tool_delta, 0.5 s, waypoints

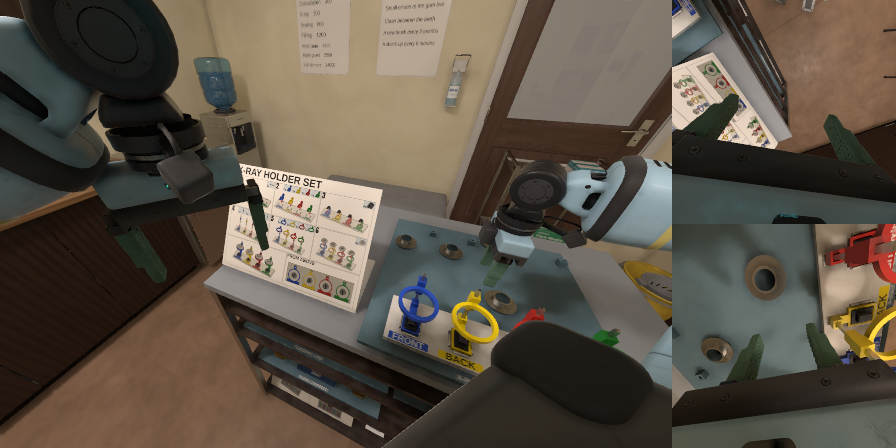R 339 377 342, 0 100 -1, -39 -1 -92, 55. L -154 196 206, 0 100 0, -89 0 -45, 110. Base. Camera 1357, 0 59 81, 100 0 0

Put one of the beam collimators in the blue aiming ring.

R562484558500501499500 L500500500 B500500500
